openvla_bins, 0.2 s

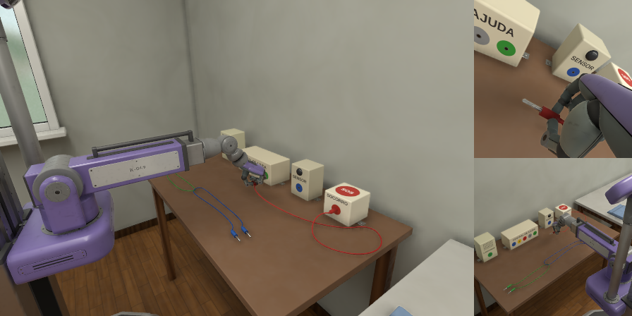R 73 117 1071, 3 92 39, 98 -11 18, 0, tips 17 36 104, 19 58 104, 7 33 70, -8 29 65, -17 31 56. Base. Camera 549, -5 -94 -34

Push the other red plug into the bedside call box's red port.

118 123 155 139 159 139 0 128 128 128 128 128 128 128 128 128 128 128 128 128 128 128 128 128 128
